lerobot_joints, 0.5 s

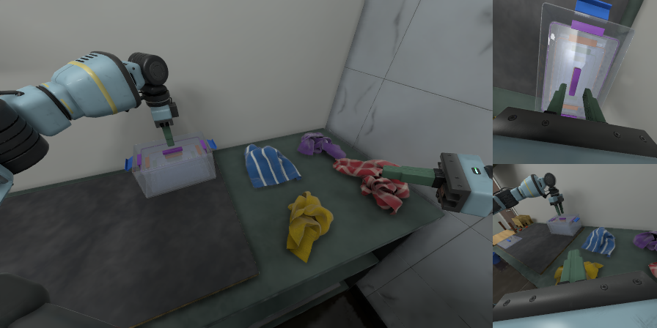R joints 113 71 -86 110 -29 35 -67, 529 -197 243, 32 91 -26, 94 -33 0, 0. L joints 126 41 -92 60 93 -96 -34, 632 384 170, 0 2 -100, 79 62 1, 32. Torso joints 396. Base. Camera 200 20 490, 74 18 -64, 24 -97 0
{"right_j1.pos": 113.0, "right_j2.pos": 70.6, "right_j3.pos": -86.3, "right_j4.pos": 109.6, "right_j5.pos": -28.9, "right_j6.pos": 34.8, "right_j7.pos": -67.0, "right_grip.pos": 0, "left_j1.pos": 125.9, "left_j2.pos": 41.2, "left_j3.pos": -92.4, "left_j4.pos": 59.6, "left_j5.pos": 92.9, "left_j6.pos": -96.3, "left_j7.pos": -33.6, "left_grip.pos": 29, "t1.pos": 396.5, "forward.pos": 0.0, "left.pos": 0.0, "turn_left.pos": 0.0}

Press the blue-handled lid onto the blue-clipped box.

{"right_j1.pos": 113.0, "right_j2.pos": 70.5, "right_j3.pos": -86.3, "right_j4.pos": 109.6, "right_j5.pos": -29.0, "right_j6.pos": 34.7, "right_j7.pos": -66.9, "right_grip.pos": 0, "left_j1.pos": 125.9, "left_j2.pos": 41.2, "left_j3.pos": -92.4, "left_j4.pos": 59.5, "left_j5.pos": 92.9, "left_j6.pos": -96.4, "left_j7.pos": -33.8, "left_grip.pos": 30, "t1.pos": 396.5, "forward.pos": 0.0, "left.pos": 0.0, "turn_left.pos": 2.2}
